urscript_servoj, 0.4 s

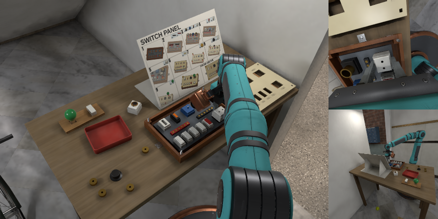R joints 59 -16 122 0 74 -136, 281 -362 893, 0 0 -100, -98 22 0, 43. Base. Camera -13 387 1710, 42 -55 -72, -78 -62 2
servoj([1.0262, -0.2753, 2.1251, 0.0026, 1.2870, -2.3745])
rq_move(155)
set_base([0.000, 0.000, 0.0000])

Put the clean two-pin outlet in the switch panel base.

servoj([1.0246, -0.2745, 2.1344, 0.0027, 1.2772, -2.3732])
rq_move(176)
set_base([0.000, 0.000, 0.0001])
